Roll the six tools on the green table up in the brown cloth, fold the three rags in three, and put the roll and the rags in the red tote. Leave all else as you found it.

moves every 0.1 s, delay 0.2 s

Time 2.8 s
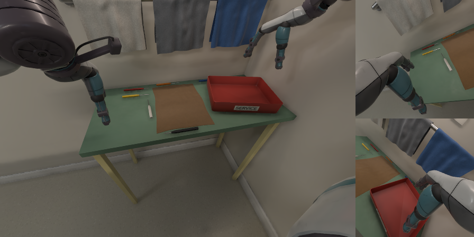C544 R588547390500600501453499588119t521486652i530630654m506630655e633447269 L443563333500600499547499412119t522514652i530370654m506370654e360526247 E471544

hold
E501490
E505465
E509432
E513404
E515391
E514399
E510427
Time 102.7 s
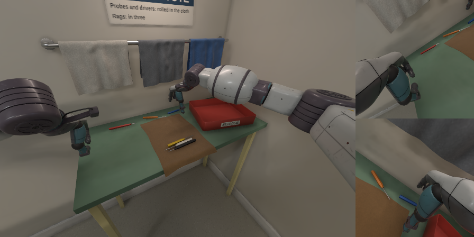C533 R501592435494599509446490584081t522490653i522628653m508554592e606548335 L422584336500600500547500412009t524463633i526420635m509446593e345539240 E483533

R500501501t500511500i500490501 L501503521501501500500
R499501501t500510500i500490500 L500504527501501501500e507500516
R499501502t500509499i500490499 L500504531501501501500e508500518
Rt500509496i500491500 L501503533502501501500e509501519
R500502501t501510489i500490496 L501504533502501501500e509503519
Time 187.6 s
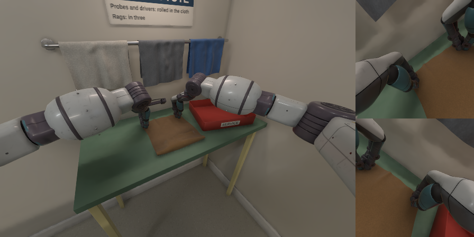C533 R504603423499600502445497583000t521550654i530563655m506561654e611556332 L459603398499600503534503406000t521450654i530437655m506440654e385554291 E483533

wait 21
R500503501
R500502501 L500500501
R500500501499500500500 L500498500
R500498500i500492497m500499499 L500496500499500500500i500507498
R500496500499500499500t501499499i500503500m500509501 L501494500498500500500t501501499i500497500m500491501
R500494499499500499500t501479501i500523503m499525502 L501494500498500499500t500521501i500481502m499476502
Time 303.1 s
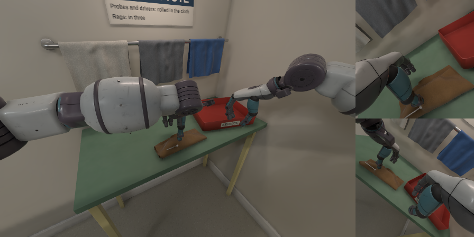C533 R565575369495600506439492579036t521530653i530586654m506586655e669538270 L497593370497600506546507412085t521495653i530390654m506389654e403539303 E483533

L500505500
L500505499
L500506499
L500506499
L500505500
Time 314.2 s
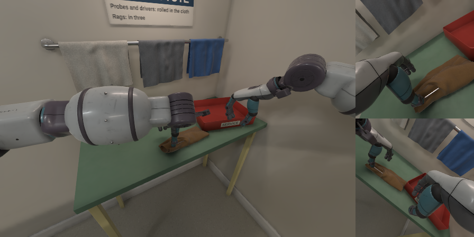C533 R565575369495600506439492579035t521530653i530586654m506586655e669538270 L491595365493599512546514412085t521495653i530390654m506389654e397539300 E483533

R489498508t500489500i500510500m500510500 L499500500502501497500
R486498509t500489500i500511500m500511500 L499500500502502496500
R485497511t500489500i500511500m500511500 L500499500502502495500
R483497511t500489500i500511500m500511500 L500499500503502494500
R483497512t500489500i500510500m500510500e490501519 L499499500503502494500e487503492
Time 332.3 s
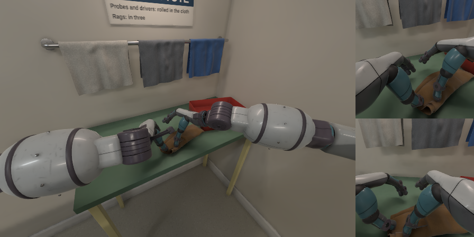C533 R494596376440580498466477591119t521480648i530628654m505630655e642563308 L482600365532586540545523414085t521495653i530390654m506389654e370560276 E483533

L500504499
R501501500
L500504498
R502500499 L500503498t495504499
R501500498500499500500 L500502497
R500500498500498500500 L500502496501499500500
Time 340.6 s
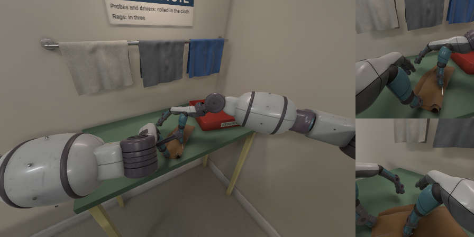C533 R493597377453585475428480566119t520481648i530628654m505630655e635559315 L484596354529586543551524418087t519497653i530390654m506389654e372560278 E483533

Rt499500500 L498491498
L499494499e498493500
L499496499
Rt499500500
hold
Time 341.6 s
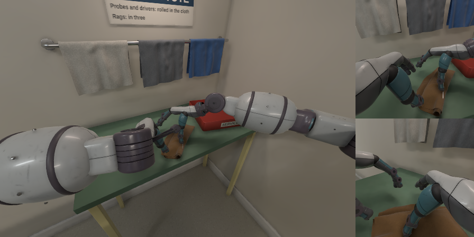C533 R493597377453585475428480566119t520481648i530628654m505630655e635559315 L483591353529586543551524418085t521495653i530390654m506389654e371557278 E483533

R509491501500497497500t501504503
R512491501500496496500t501504503
R515492501499494495500
R517494502499493494500
R515495502499494494500
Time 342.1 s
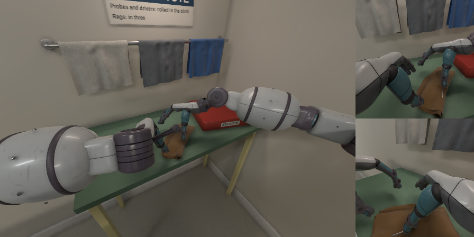C533 R497593377458587473424483563119t521486652i530628654m505630655e636557315 L483591353529586543551524418085t521495653i530390654m506389654e371557278 E483533

R511496501500496495500
R506498500500497497500
R503500500
hold
hold
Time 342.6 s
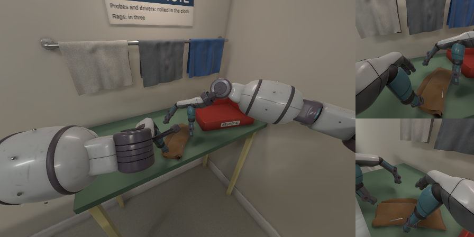C533 R504591377467589469418489556119t521486652i530628654m505630655e636555316 L483591353529586543551524418085t521495653i530390654m506389654e371557278 E483533

R500500500
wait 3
Ri499502499m500499500
Ri497502499m500479498
Ri494502499m501447484
Ri493503499m502433455
Rm502454447
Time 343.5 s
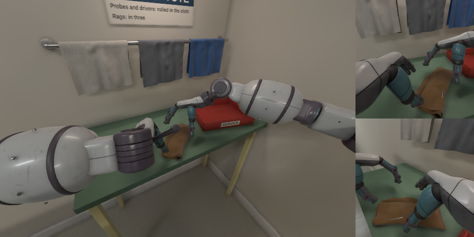C533 R504591377467589469418490556114t521486652i528627654m506615654e636555316 L483591353529586543551524418085t521495653i530390654m506389654e371557278 E483533

Rm502480464
Rm501495487
Rm501498492
hold
Rm500500496
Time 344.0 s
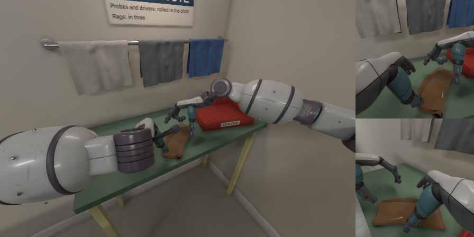C533 R504591377467589469418490556085t521486652i522630652m508554598e636555316 L483591353529586543551524418085t521495653i530390654m506389654e371557278 E483533

Rt500502500i499491502
R500500500500500499500t500505501i499487502 L501500500
R501500499500499499500t500508501i500486501 L502500500501499500500
R501501498t500509501i500489500 L503500501
R502501498500498499500t500510500i500490500 L504500501501498500500
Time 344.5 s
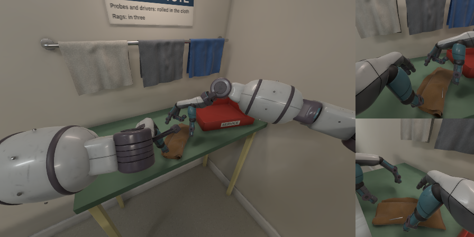C533 R504591377468589469418490556076t522490653i521618654m508554593e635555316 L483591353529586543551524418085t521495653i530390654m506389654e371557278 E483533

R503501498501498498500t500510500i500490498 L504500501501497499500
R503501498501498498500t500511500i501489492e501495500 L505501500502497499500
R503502497500497498500t500510500i502490487 L506501501502497499500
R503501497500497498500t500510496i503491484 L506501501501497500500
R503502497501497498500t501510489i502492489 L506501501501497500500
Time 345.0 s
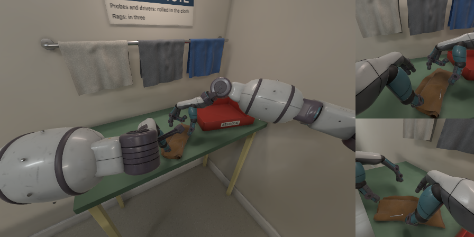C533 R505592376471590468416492553050t522507653i522599649m508554593e636554316 L485591354528584547555526421085t521495653i530390654m506389654e374559281 E483533

R503502497t502511483i501492495 L506500500502497500500
R503501497500498498500t502509484i501491499 L506500500502498499500
R503501497500497498500t501509491i501490500 L506501501502498499500
R503501497501497498500t500509497i501495500 L505501501502497499500e509501507
R503502497501497498500t500509499i501495500 L505501501501497500500
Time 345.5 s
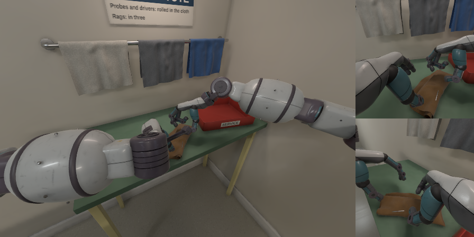C533 R507593374476591468413494549025t524524635i525584635m508554593e635554316 L488591354526582550559527424085t521495653i530390654m506389654e379562284 E483533

R503501497 L506500501501497500500
R503501497500498498500t500506500 L506500501501497499500
R503502497500497498500t500497500 L505501501502497499500
R503502497500497498500t500500499i500496499m500500498 L504502501
R503502497501497498500t500500499i499500500m500501500 L503503500501498500500
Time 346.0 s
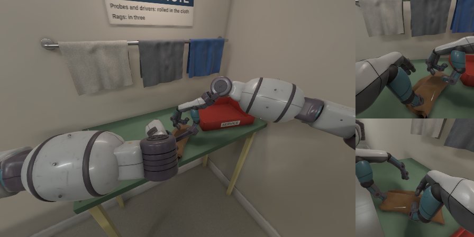C533 R509593373480593468411496545010t524535633i527578635m508554593e636554316 L491591355525581553564528428085t521495653i530390654m506389654e383563288 E483533

R503501497501497498500t500504500i500501500m500500501 L502503501
R503501497t500504501m500500501 L502504501
R503502497500498498500t500500501i500499500 L501505501
R502502496500497498500t500502499i500496499m500500498 L501505500
R501502496501497499500t500501500i500501500m500499500 L501504500
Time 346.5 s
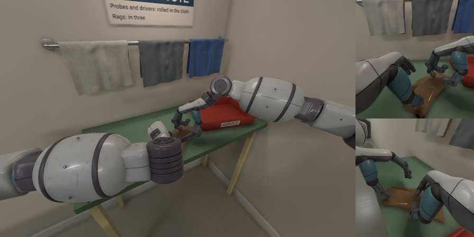C533 R510594371484593468409498541009t524536633i526578635m508554593e636553316 L492592356524580555565529430085t521495653i530390654m506389654e385564289 E483533

R501503495501498499500t500502500m500500501 L501504500
R501503494501498499500m500500501 L501504500e500499501
R499503493501498499500 L501505500
R498504493501498499500 L501505501
R498504493501498500500 L501505501
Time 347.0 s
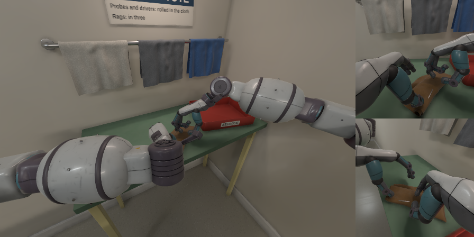C533 R511596369488594469407500537008t524538633i526578635m509554593e636554315 L493595356524580555565529430085t521495653i530390654m506389654e385565289 E483533

R499504492500498500500i500499500 L501504500
R499504492500498500500 L501504500
R498504492501497500500 L501504500
R498504493e500497500 L500504501
R499504493501498499500 L500503501
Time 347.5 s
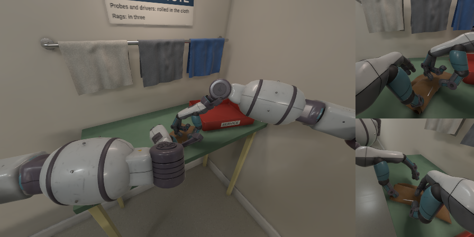C533 R511597365489595469406500534007t524539633i527578635m509554593e636554315 L493597356524580555565529430085t521495653i530390654m506389654e386566289 E483533

R499503493501498499500 L500502500
R498504493501498500500 L500502500
R498504494501498500500 L500501500
R499503495
R499502496
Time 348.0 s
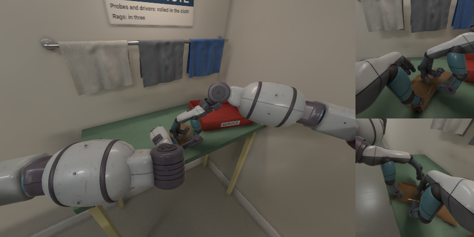C533 R510600361491595471405500530007t524539633i527577635m509554593e637554315 L493598356524580555565529430085t521495653i530390654m506389654e386567289 E483533

R500501497500499500500
hold
R500500500
hold
hold
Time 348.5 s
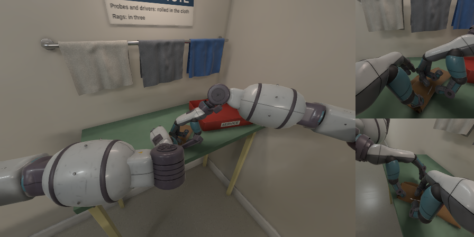C533 R509601360492595471404500528007t524539633i527577635m509554593e637554314 L493598356524580555565529430085t521495653i530390654m506389654e386568289 E483533

hold
R499501499500499500500
R498502499500498500500
R497503498500497500500
R496503498500496500500
R495503498500495500500
R496503498500496500500
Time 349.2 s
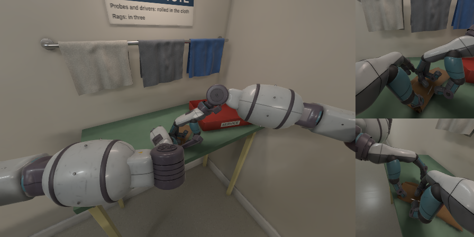C533 R508602359493595471403500524007t524539633i527577635m509554593e636555316 L493598356524580555565529430085t521495653i530390654m506389654e386568289 E483533

R497504498500497500500
R498504498500497500500
R498504499
R499503500
R500503500
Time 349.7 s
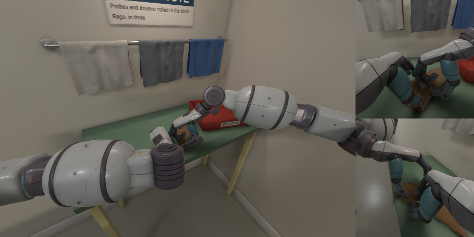C533 R507603358495595471402500518007t524539633i527577635m509554593e634556317 L493598356524580555565529430085t521495653i530390654m506389654e386568289 E483533

hold
R500501499
hold
hold
hold
Rt500503500i500497500
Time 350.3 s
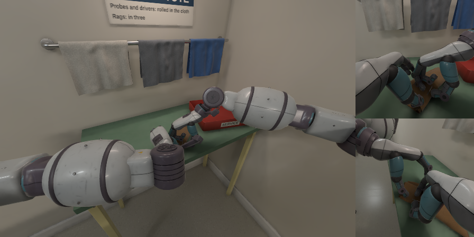C533 R507604358495595471402500518007t524539633i527577635m509554593e634557317 L493598356524580555565529430085t521495653i530390654m506389654e386568289 E483533

Rt500505500i500495500
hold
Rt500503500i501495500
Rt500503500i501495500
Rt500503500i501495500
Rt500504500i500495500
Rt500504500i500495500
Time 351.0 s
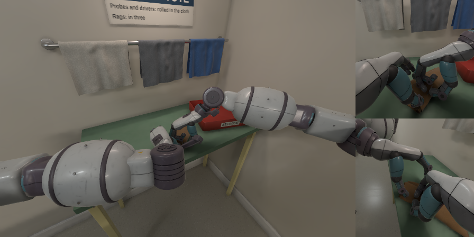C533 R507604358495595471402500518000t524545633i528569635m509554593e634557317 L493598356524580555565529430085t521495653i530390654m506389654e386568289 E483533

Rt500504500i500496500
Rt500504500i501496499
Rt500505499
Rt500501499i500499499
Rt501505497i501495497m500500498
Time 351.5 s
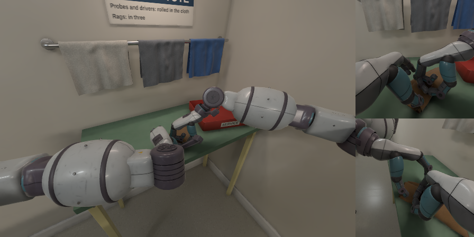C533 R507604358495595471402500518000t524548634i528565636m509554593e634557317 L493598356524580555565529430085t521495653i530390654m506389654e386568289 E483533

Rt502509495i502491495m500499496
Rt502511494i502489493
Rm500500496
Rm500500496
Rm500500496
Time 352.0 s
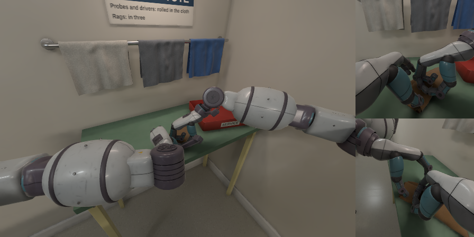C533 R507604358495595471402500518000t524549634i528565636m509553589e634557317 L493598356524580555565529430085t521495653i530390654m506389654e386568289 E483533

Rm500500496
R500501501
R500501502m500500496
R500500503
R500500503m500501497
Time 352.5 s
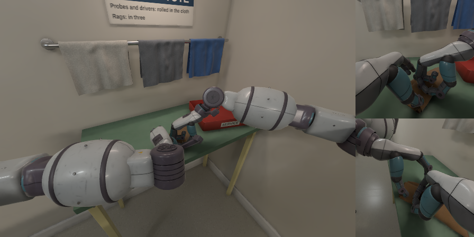C533 R507605358495596471402500518000t524549634i528565636m509554584e634557317 L493598356524580555565529430085t521495653i530390654m506389654e386568289 E483533

R500501504
R501501505
R501500505m500501499
R501501505
R500501505
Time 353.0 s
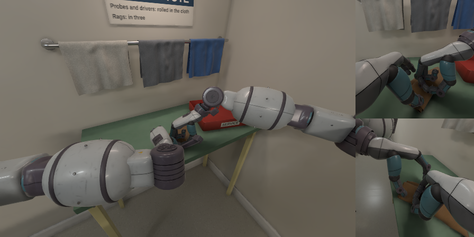C533 R507605360495595471402500518000t524549634i528565636m509555580e633557318 L493598356524580555565529430085t521495653i530390654m506389654e386568289 E483533

R500501505
R500501504
R501501504
R501501503
hold
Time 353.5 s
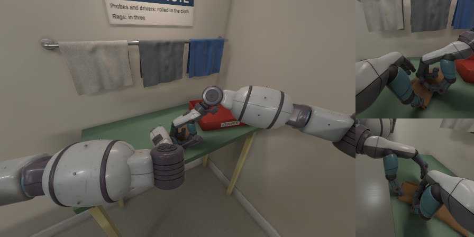C533 R507605362495595471402500518000t524549634i528565636m509556579e632558318 L493598356524580555565529430085t521495653i530390654m506389654e386568289 E483533

R500501501
hold
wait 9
L500499500
L500497500
L500495500
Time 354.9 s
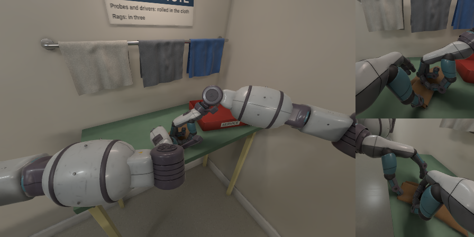C533 R507605363495596471402500518000t524549634i528565636m509556579e632558318 L493598356524580555565529430085t521495653i530390654m506389654e386567289 E483533

L501494499
L502495497501500501500
L503496495502500502500e503494504
L504497492502500502500
L506497490503500503500
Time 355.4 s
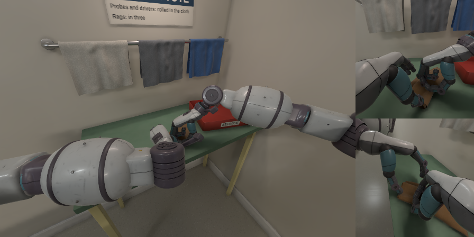C533 R507605363495596471402500518000t524549634i528565636m509556579e632558318 L494596355523580556565530430085t521495653i530390654m506389654e387566290 E483533

L506499489503500503500
L506499489503500503500
L506499489503500503500e507498506
L505500491503500503500
L504500494502500502500
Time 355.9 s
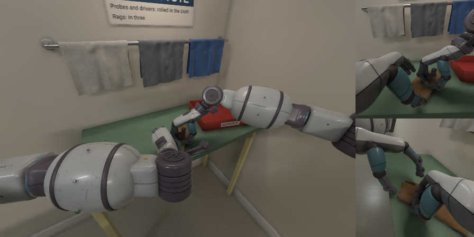C533 R507605363495596471402500518000t524549634i528565636m509556579e632558318 L496595350520578560563536432085t521495653i530390654m506389654e389566291 E483533

L502501496
L501501498500500501500
hold
hold
hold
